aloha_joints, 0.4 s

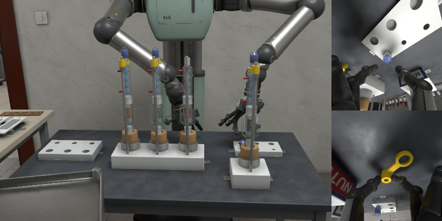R joints 75 9 -126 96 -32 -17 -7, 382 74 25, 2 34 -94, -100 6 0, 19, tips 0 -20 145, 23 102 129, 0 17 147, -23 103 129. L joints 83 60 -123 113 -38 -18 -1, 444 262 88, 19 -19 -96, 71 70 0, 39, tips 0 29 145, 23 -103 129, 0 -28 146, -23 -102 129. Torso joints 794. Base. Camera 1784 99 611, -95 -10 -31, -9 100 -3
[1.452, 1.042, -2.146, 1.980, -0.669, -0.319, -0.026, 0.31, 0.000, 0.029, 0.145, 0.023, -0.103, 0.129, 0.000, -0.028, 0.146, -0.023, -0.102, 0.129, 1.315, 0.149, -2.198, 1.670, -0.559, -0.289, -0.119, 0.15, 0.000, -0.020, 0.145, 0.023, 0.102, 0.129, 0.000, 0.017, 0.147, -0.023, 0.103, 0.129, 0.794, 0.000, 0.000, 0.000]

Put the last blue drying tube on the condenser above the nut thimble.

[1.453, 1.042, -2.146, 1.981, -0.669, -0.319, -0.025, 0.31, 0.000, 0.029, 0.145, 0.023, -0.102, 0.130, 0.000, -0.028, 0.146, -0.023, -0.102, 0.129, 1.334, 0.157, -2.186, 1.698, -0.578, -0.292, -0.103, 0.00, 0.000, -0.010, 0.141, 0.023, 0.095, 0.135, 0.000, 0.000, 0.140, -0.023, 0.095, 0.136, 0.794, 0.000, 0.000, 0.000]
